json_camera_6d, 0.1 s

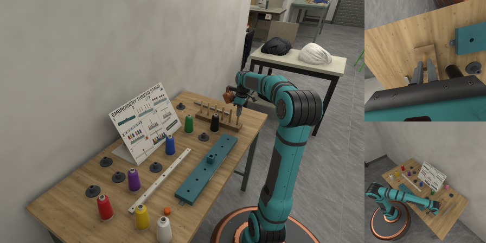R 338 -47 1433, -1 82 57, -54 48 -70, 11. Base. Camera 883, 1 -82 -57
{"arm": {"position": [0.338, -0.047, 1.433], "rotation": [0.844, 0.310, -0.437, -0.536, 0.479, -0.695], "gripper": 0.011}, "base": [0.000, 0.000, 0.000]}

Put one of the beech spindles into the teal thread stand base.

{"arm": {"position": [0.338, -0.066, 1.421], "rotation": [0.844, 0.310, -0.438, -0.536, 0.480, -0.695], "gripper": 0.000}, "base": [0.000, 0.000, 0.000]}
